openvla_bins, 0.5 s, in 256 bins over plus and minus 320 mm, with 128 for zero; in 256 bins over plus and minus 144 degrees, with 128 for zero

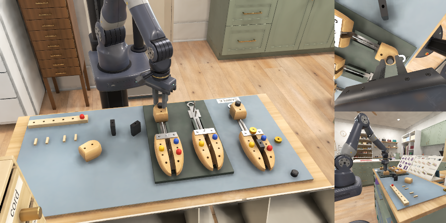R -27 -33 1094, -1 77 64, -81 -39 44, 30. Base. Camera 766, 1 -77 -64

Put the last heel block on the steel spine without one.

111 122 105 128 130 130 114 128 128 128
